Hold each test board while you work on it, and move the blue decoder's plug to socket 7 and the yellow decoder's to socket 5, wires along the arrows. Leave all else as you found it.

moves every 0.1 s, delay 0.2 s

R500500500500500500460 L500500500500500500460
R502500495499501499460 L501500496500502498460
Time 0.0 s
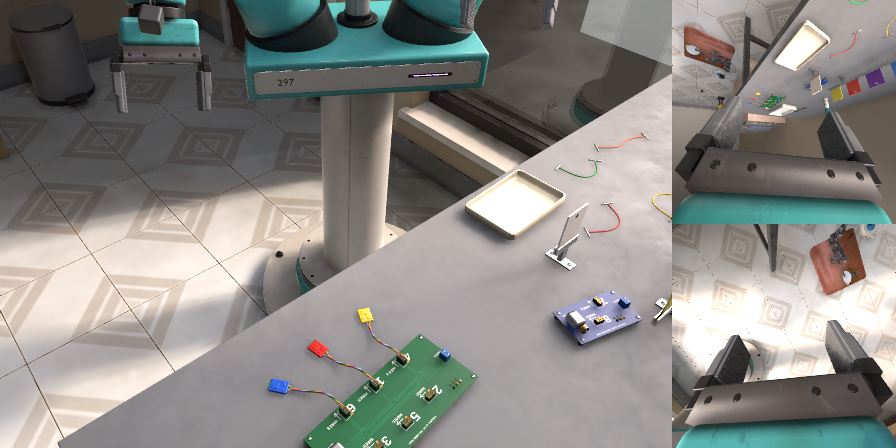C542 R443602420501587451408482465094 L558583442492583445591484462094

R504501487499502499460 L502500490500504495460
R508502477498503498460 L504500481501508491460
R512503467497505496460 L506500473501512486460
R517504459496506494460 L508501467501515483460
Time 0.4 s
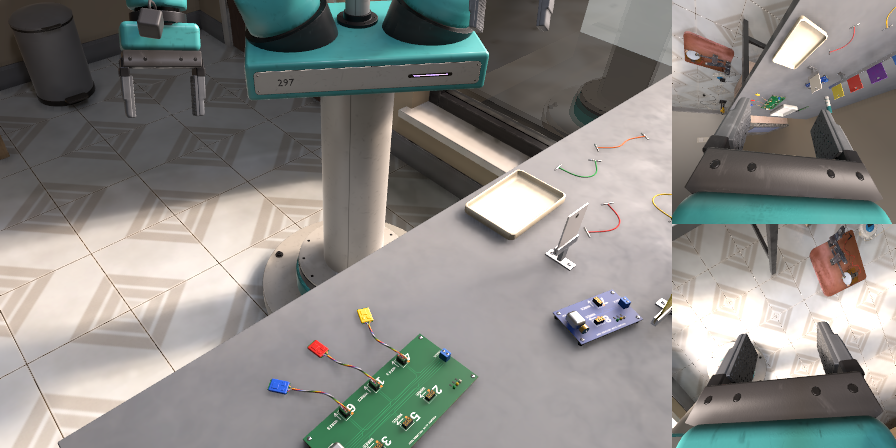C542 R444602416501587450407482468070 L558583439494584446588479458071

R520505455495507494460 L507501464503518482460
R524505454495507494460 L507502464504519482465
R526506454495507493461 L508503464504519482500
R527506456495507493500 L508504465505520482500
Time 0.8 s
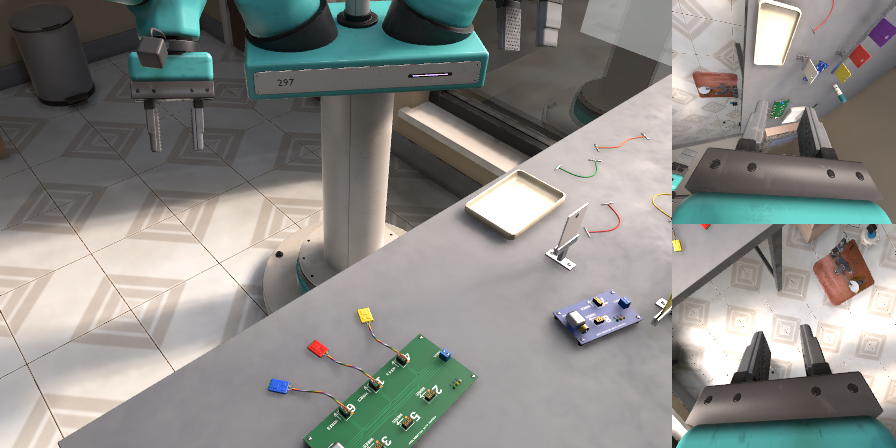C542 R452604398503583444403489478034 L561584424503586450567461437035

R530506456495506492500 L507505466507520483500
R531506457495506492500 L506505468507520484500
R533507458495507492500 L506506469508521485500
R535507460495506492500 L505507470509522486500
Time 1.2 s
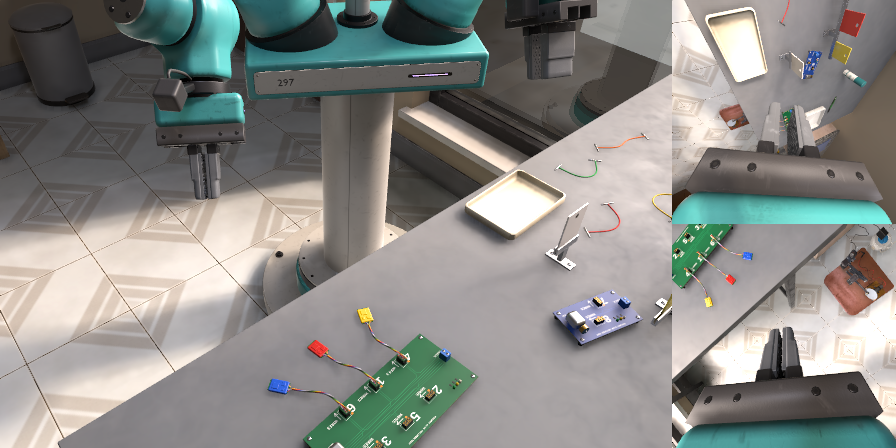C542 R465607378507579439401499488000 L565586409511589456533455417013

R535507462495506492500 L505508471509522487500
R537508463494506491500 L505509472509522488500
R539508464494506490500 L504510473510522489500
R540508465495505490500 L503511474510522490500
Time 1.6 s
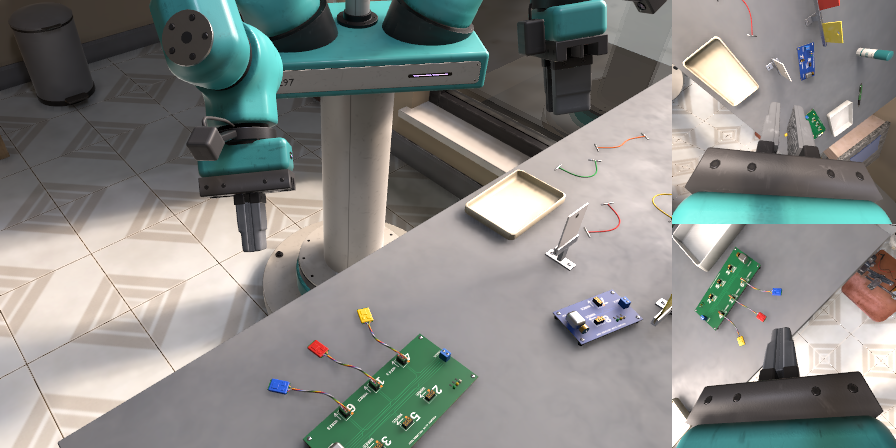C542 R480611361510573432401511497000 L567589396517592464495464407013

R540508467495505490500 L503511476510523491500
R542509469495505490500 L503513476511523492500
R541509472495504490500 L502514478511522494500
R535508477496503491500 L502513481509520495500
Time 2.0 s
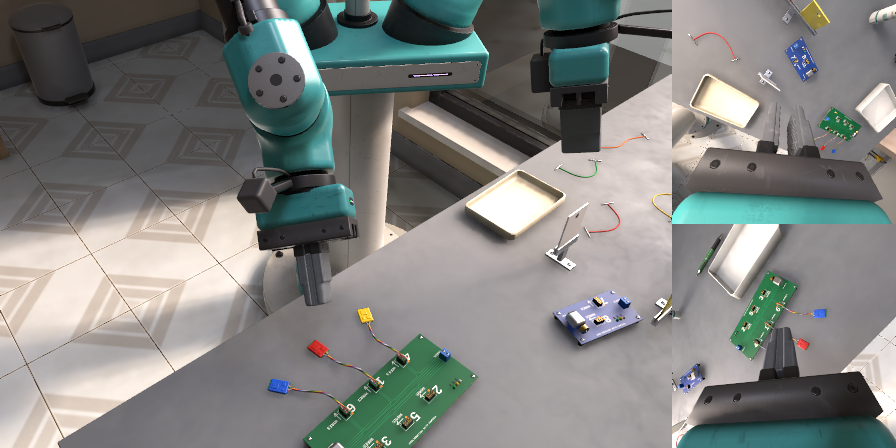C542 R498615346515566426404527504000 L569594384519594473458483411013

R530508481497503493500 L502512485507517496500
R522507486498502495500 L501511489505513498500
R515507491498501497500 L501511492504508499500
R507504495 L501507495502504499500
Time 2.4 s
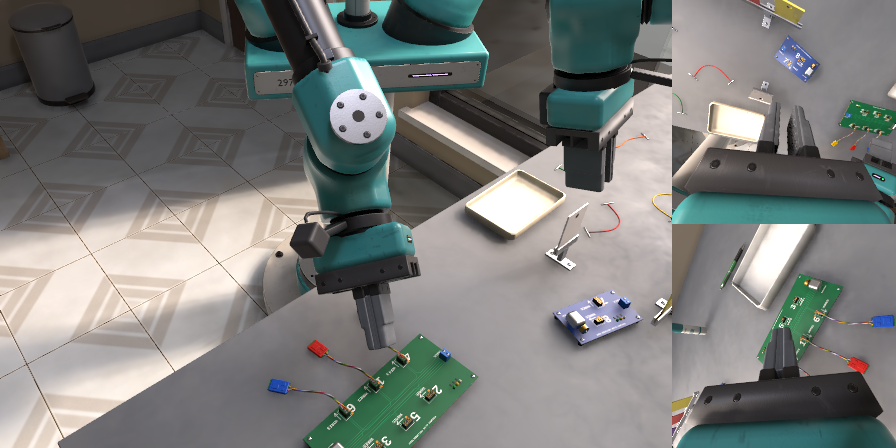C542 R513619337519560423408538507000 L570600377519596480434498425013

R503501498
hold
hold
hold
